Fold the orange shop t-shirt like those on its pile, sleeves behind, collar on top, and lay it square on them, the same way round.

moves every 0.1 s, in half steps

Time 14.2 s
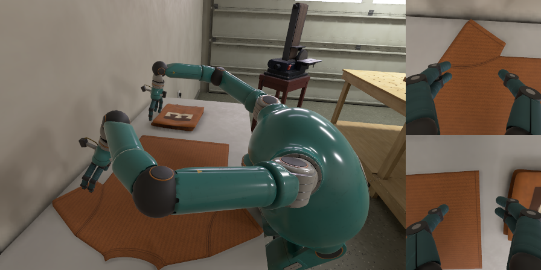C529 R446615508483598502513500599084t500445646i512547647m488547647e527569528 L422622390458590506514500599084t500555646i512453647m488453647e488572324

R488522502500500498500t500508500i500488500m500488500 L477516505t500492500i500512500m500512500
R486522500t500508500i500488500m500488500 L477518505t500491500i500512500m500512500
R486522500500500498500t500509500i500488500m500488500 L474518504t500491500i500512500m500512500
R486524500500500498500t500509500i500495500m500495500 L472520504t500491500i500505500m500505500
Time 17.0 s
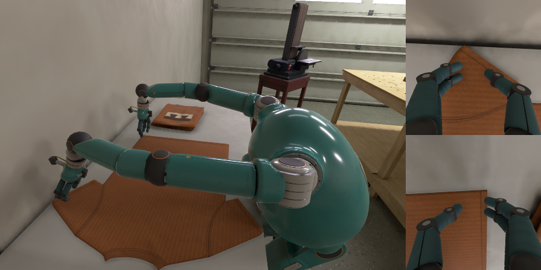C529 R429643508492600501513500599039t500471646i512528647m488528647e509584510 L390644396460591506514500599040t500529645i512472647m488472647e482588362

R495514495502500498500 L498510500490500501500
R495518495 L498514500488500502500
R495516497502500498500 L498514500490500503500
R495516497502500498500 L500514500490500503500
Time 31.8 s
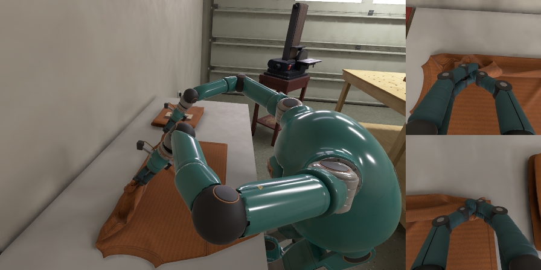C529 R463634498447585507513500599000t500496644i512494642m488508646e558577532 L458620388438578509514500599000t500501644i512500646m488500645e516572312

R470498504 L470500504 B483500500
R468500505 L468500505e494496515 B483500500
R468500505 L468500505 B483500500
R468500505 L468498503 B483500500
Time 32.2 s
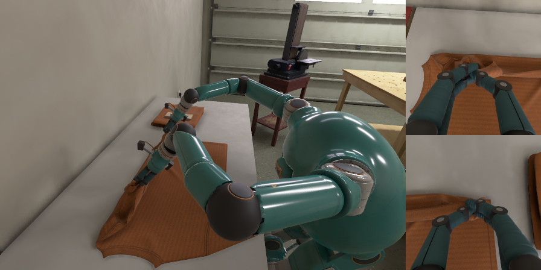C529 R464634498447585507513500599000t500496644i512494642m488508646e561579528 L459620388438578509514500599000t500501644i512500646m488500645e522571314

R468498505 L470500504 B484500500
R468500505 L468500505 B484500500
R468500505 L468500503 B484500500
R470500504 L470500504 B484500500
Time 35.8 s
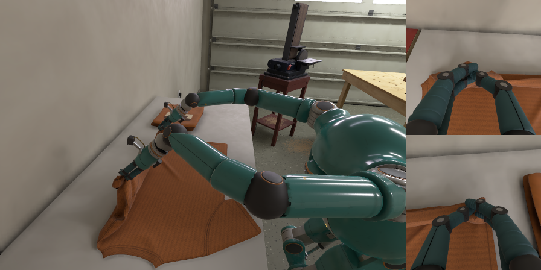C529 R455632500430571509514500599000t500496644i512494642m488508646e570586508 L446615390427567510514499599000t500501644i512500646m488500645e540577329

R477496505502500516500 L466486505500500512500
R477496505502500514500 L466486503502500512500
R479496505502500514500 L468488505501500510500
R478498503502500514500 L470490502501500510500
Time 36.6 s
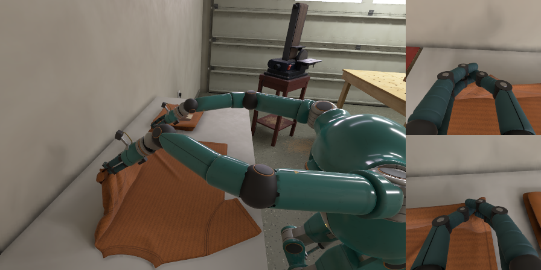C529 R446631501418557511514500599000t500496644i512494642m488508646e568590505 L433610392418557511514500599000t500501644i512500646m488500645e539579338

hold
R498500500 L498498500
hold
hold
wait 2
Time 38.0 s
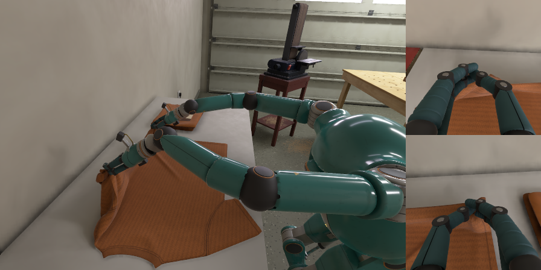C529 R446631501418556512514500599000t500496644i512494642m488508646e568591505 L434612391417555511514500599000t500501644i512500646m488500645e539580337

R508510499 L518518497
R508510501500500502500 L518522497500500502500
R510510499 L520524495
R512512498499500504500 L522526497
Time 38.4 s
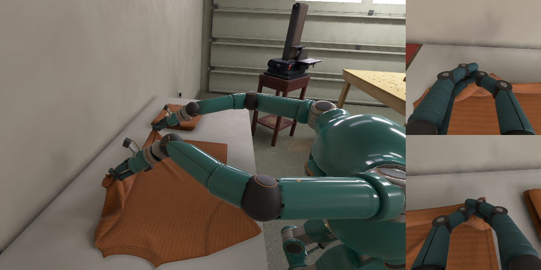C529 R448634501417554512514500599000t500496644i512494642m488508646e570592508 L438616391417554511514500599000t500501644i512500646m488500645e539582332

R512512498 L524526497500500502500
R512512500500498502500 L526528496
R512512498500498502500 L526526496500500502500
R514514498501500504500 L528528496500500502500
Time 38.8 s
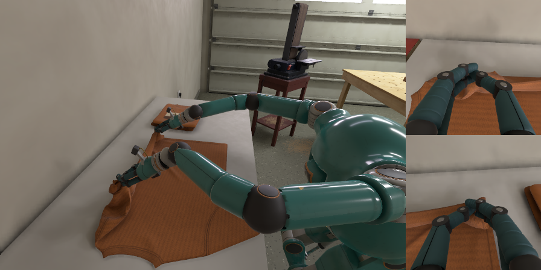C529 R451636501415552511513500599000t500496644i512494642m488508646e572594511 L444622390416553511513500599000t500501644i512500646m488500645e540584326

R514514498 L530530496500500502500
R514514500500500502500 L530528496500500502500
R514514500501500504500 L530530496500500502500
R514514498501500504500 L530530496501500504500
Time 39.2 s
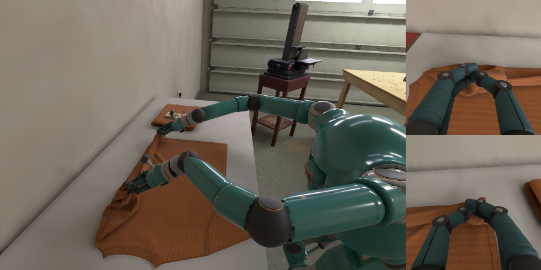C529 R454640501414550512514500599000t500496644i512494642m488508646e575596514 L451629389415551511513500599000t500501644i512500646m488500645e541587322

R514514498501500504500 L530530496
R516512498 L530528496500500502500e506508483
R516512500500500502500 L530528496500500502500e506508483
R514510500501500504500 L530526496500500502500e506512485
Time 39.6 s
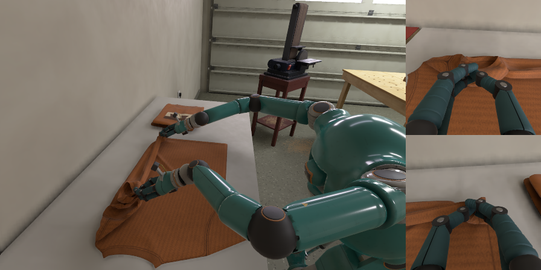C529 R458642501413548512514500599000t500496644i512494642m488508646e578598517 L457635388414549512513500599000t500501644i512500646m488500645e543590318

R514512500501500504500 L530526496500500502500e506514485
R512508498 L528524496501500504500
R514512498500500502500 L528526496
R512506498501500504500 L526520496500500502500
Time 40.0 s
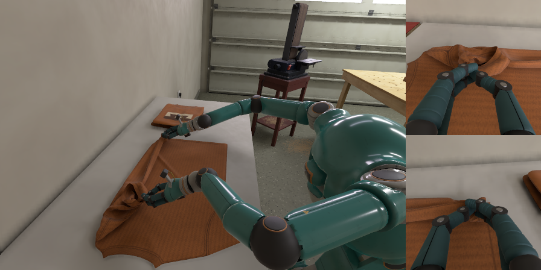C529 R461644500412546512514500599000t500496644i512494642m488508646e580601519 L464640387413548512513500599000t500501644i512500646m488500645e544593315

R512510498 L524520497500500502500
R510506499500500502500 L524520497
R510506499501500504500 L522516499500500502500e501502496
R510506501 L521514503e497472505
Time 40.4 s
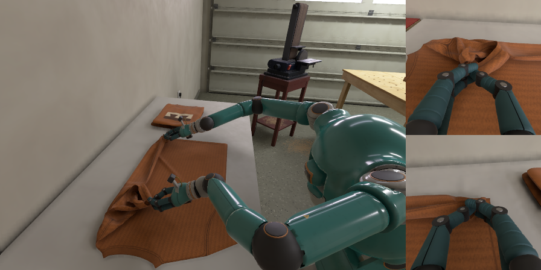C529 R463646500411544512514500599000t500496644i512494642m488508646e582603520 L469644387412546512513500599000t500501644i512500646m488500645e545595313

R510506501 L518512501500500502500e491440520
R508504499500500502500 L516512502t500489495i500511495m500509496e487418536
R508508499 L512512496500500502500t500491495i500509495m500508496e490414542
L505502493t500489495i500511495e495442533
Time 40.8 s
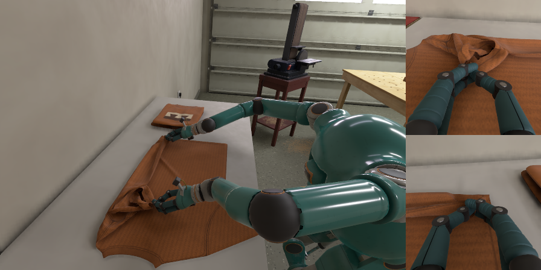C529 R464647500411543512514500599000t500496644i512494642m488508646e584604521 L472647387412545513514500599000t500501644i512500646m488500646e542580319

Lt500487492i500513493m500511494
Lt500484491i500515492m500513493
Lt500482488i500517490m500515491
Lt500505502i500496500m500496501
hold
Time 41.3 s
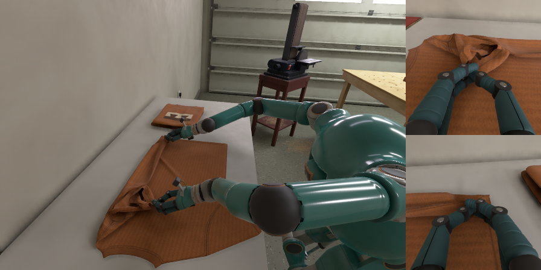C529 R465647500411543512514500599000t500496644i512494642m488508646e584604521 L472646386412545512513500599000t500500644i512500646m488500645e542577321

hold
Lt500500499i500501499m500500499
Lt500499499m500501499
Lt500501500i500501500m500500499
Lt500503501i500499500m500498501
Lt500504501
Li500498500
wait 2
R502500500 L506500497499500496500t500503501
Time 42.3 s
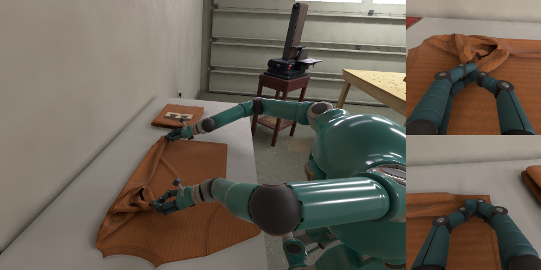C529 R465646500411543512514500599000t500496644i512494642m488508646e584604521 L472647386412545512513500599000t500502643i512497646m488498646e542577321

L509500495499500494500m500497501
R502500502 L511500494499500492500i500498501
R504500501500498500500 L511502494499500492500t500504501
L511502492499500494500i500497501
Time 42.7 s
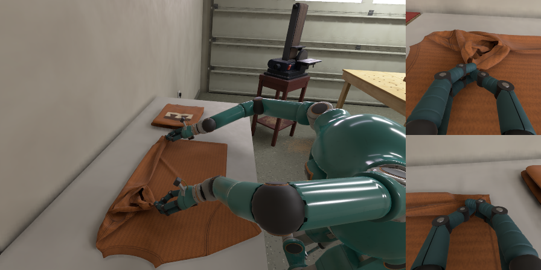C529 R465646500410543512513500599000t500496644i512494642m488508646e584604522 L474647385414550512514500599000t500502643i512497646m488498646e543575319

R502500502500500498500 L509500493499500494500
R504502501 L509500495497500492500t500504501m500496501
L510500497497500494500
L508500497499500496500t500504501
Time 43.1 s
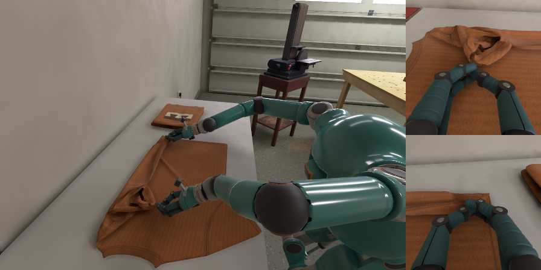C529 R466647500411544512513500599000t500496644i512494642m488508646e585603522 L476647384416554511514501599000t500503642i512497645m488498645e544573318

Li500496501
Lt500504501m500496502
Lt500504501
Rt500522486i500488493 Lm500498501
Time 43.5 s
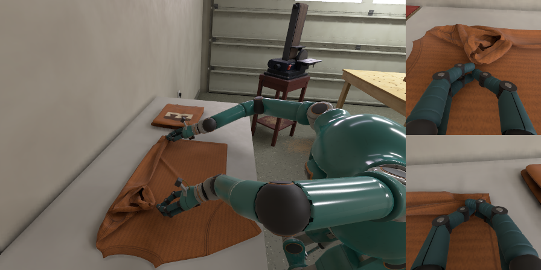C529 R466647500411544512513500599000t500496644i512494642m488508646e585603522 L477647384417555511514500599000t500506643i512494646m488494647e544573318

Rt500512492i500499498m500489494 Lt500507502i500494501m500493501
Rt500492499i500519503m500506499 Lt500517502i500484501m500483501
Rt500477502i500532504m500518501 Lt500523502i500477501m500477500
Rt500474502m500520501 Li500481500
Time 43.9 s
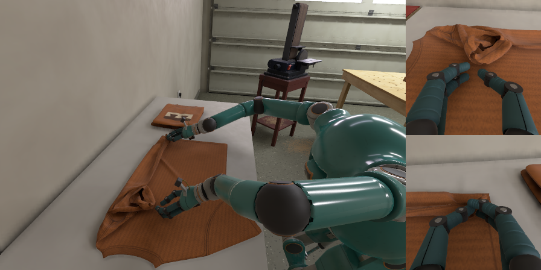C529 R466647500411544512513500599001t500491643i512504644m488513645e585603522 L477647384417555511514500599022t500520645i512482647m488481648e544573318

Rt500478503i500524503m500517501
Rt500491501m500508501 Lm500496500
Rm500502500 Lt500501500i500499500m500499500
Lt500499500
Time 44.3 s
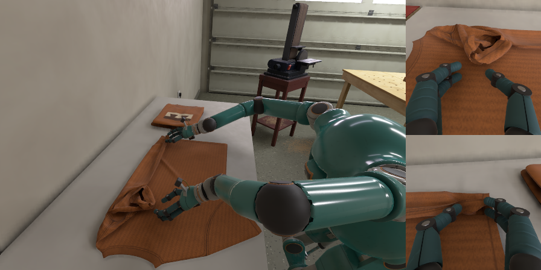C529 R466647500411544512513500599041t500470646i512528647m488528647e585603522 L477647384417555511514500599043t500531645i512471647m488471647e544573318

Rt500501500
Lm500501499
Lt500499500i500501499
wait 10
R506488499499500496500 L504490499500498498500
R512478498499500492500 L508478499499498494500
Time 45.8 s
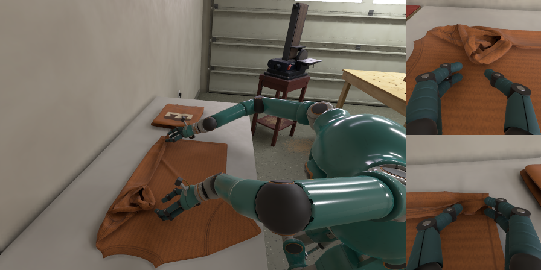C529 R467645500412545512513500599040t500471646i512528647m488528646e585602522 L477646383417556510513500599041t500529645i512472646m488472646e544573318

R514474498501500490500e499460506 L510472501499500494500
R516478498500500488500 L512474500499500494500
R514476498498500488500 L512474498499500492500
R516476500498502488500 L510474497501500492500
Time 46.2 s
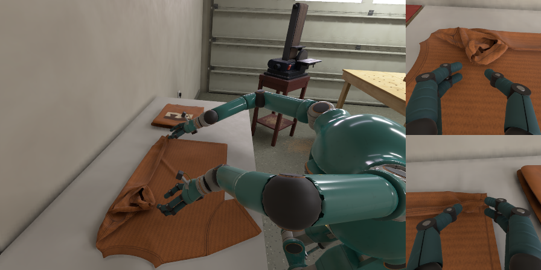C529 R470640500416553512513500599040t500471646i512528647m488528646e586594524 L480640383421560510513500599041t500529645i512472646m488472646e546567316

R522470497498500486500 L504470499500500488500e510466501
R526464498497500480500 L498464498498500484500
R528460498497500478500 L494460499497500482500
R530462498497500478500 L496462499497500482500
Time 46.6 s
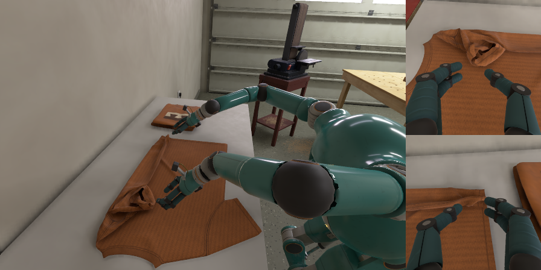C529 R476633499424564511513499599040t500471646i512528647m488528646e587586525 L480632383428569510513500599041t500529645i512472646m488472646e548560316

R530460496497500478500 L496460499497500482500
R530460498497500478500 L496462499497500480500
R528460496497500478500 L496462499497500480500
R528460498497500476500 L496462501497500482500
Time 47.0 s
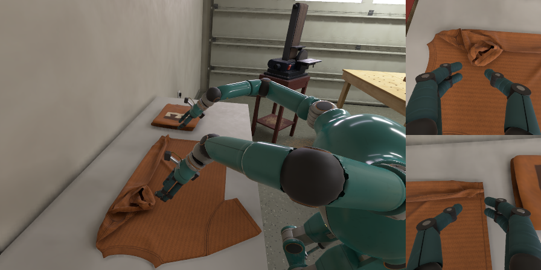C529 R483624498436576509513499599040t500471646i512528647m488528646e588579526 L479624382438578508513500599041t500529645i512472646m488472646e551554317

R528460498497500476500 L496462499497498482500
R530460498497500478500 L494462499497498482500e504480516
R530462498497502478500 L496462499497500482500
R526466498497502480500 L496466499497500482500
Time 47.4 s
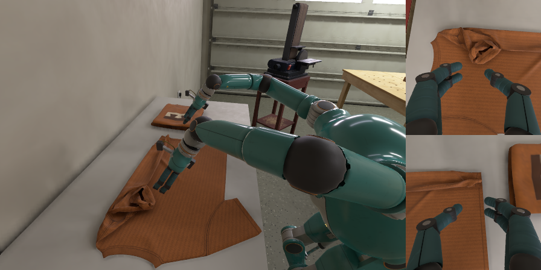C529 R490616498449586507514500599040t500471646i512528647m488528646e588574524 L478616382449586506513500599041t500529645i512472646m488472646e551550319

R516478498498500488500 L498480500498500488500
L500494500
hold
hold
R473514498503500504500t500496500i500504500m500504500 L484512502500500498500
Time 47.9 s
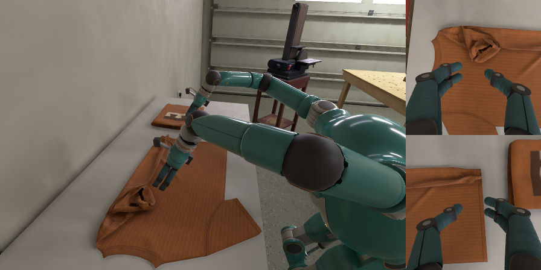C529 R491614498452588507513500599040t500471646i512528647m488528646e587573524 L478614382453588506513500599041t500529645i512472646m488472646e551550321

R447528496503500508500t500488500i500513500m500513500 L470524504499500496500
R437536495505500507500t500480500i500520500m500520500 L464532505499500494500
R437534497505500509500e461516469 L464530505499500496500
R439530497505500509500i500510500m500510500e463516467 L466530505499500496500
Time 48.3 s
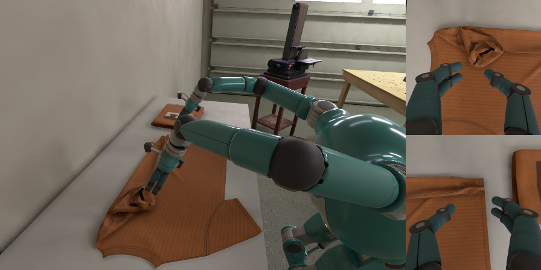C529 R479621497448585509513497599073t500454646i512544647m488544647e579576518 L471620383456590505513500599041t500529645i512472646m488472646e547555326

R439530495505500509500e465518465 L466528505499500496500
R439532495505500509500t500499500 L466528505499500496500
R439532497505500509500 L466528505499502496500
R439534497507500509500 L466532505499502494500
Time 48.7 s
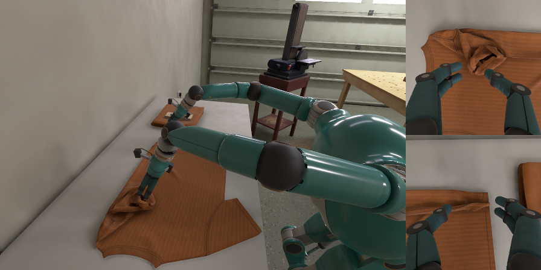C529 R467626496443581512514495599080t500451646i512548647m488547647e571581509 L465625384459591505513500599041t500529645i512472646m488472646e543561332

R443530496505500509500 L468528505499500496500
R463524497 L480524503
R484520500 L492520499500500500500
R492518501502500502500 L498520500
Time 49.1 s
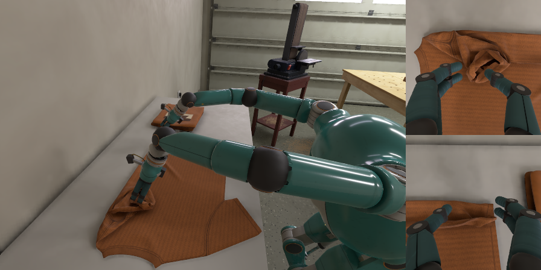C529 R456633495439578514514493599080t500451646i512548647m488548647e565586501 L459632385461592505514500599041t500529645i512472646m488472646e541567337

R492520501 L500524500
R490524501 L498528500
R490526501 L498530500
R490526503 L500530500
